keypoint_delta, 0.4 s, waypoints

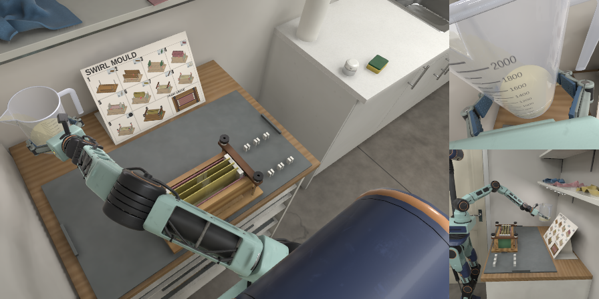R -503 883 664, -68 44 59, 66 1 75, 127. Base. Camera 1052, 6 82 57, 100 -8 0

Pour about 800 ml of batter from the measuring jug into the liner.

R536427472504500503491500494 B500500500
